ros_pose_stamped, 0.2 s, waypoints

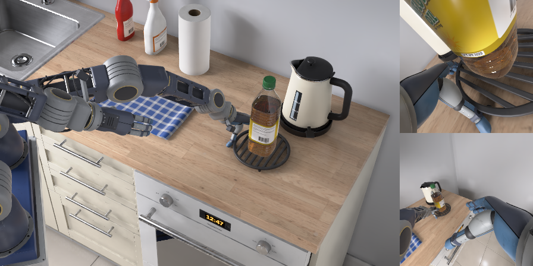R 553 -59 1308, 37 65 -66, 84 -54 -8, 81, tips 13 -10 103, 18 89 104, 3 90 105, -11 90 102. L 946 181 907, 11 -21 -97, -94 -33 -4, 81, tips 12 31 88, 18 -110 90, 3 -111 91, -11 -111 88. Camera 449 -1115 2290, 18 69 -70, 97 -24 1
right_pose: {position: {x: 0.5527, y: -0.0588, z: 1.3076}, orientation: {x: -0.809, y: -0.420, z: -0.343, w: 0.226}}
right_gripper: {position: 0.0806}
right_thumb: {thumb_x: 0.0125, thumb_y: -0.0103, thumb_z: 0.1033}
right_index: {index_x: 0.0178, index_y: 0.0890, index_z: 0.1043}
right_middle: {middle_x: 0.0033, middle_y: 0.0896, middle_z: 0.1053}
right_ring: {ring_x: -0.0106, ring_y: 0.0899, ring_z: 0.1022}
left_pose: {position: {x: 0.9459, y: 0.1810, z: 0.9071}, orientation: {x: 0.809, y: -0.575, z: 0.109, w: 0.054}}
left_gripper: {position: 0.0806}
left_thumb: {thumb_x: 0.0125, thumb_y: 0.0313, thumb_z: 0.0882}
left_index: {index_x: 0.0185, index_y: -0.1102, index_z: 0.0896}
left_middle: {middle_x: 0.0032, middle_y: -0.1112, middle_z: 0.0907}
left_ring: {ring_x: -0.0107, ring_y: -0.1108, ring_z: 0.0878}

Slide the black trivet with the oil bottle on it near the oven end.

right_pose: {position: {x: 0.5527, y: -0.0584, z: 1.3074}, orientation: {x: -0.809, y: -0.420, z: -0.344, w: 0.226}}
left_pose: {position: {x: 0.9551, y: 0.1157, z: 0.9067}, orientation: {x: 0.816, y: -0.566, z: 0.103, w: 0.051}}
left_thumb: {thumb_x: 0.0138, thumb_y: 0.0303, thumb_z: 0.0888}
left_index: {index_x: 0.0202, index_y: -0.1071, index_z: 0.0920}
left_middle: {middle_x: 0.0033, middle_y: -0.1110, middle_z: 0.0903}
left_ring: {ring_x: -0.0106, ring_y: -0.1108, ring_z: 0.0877}
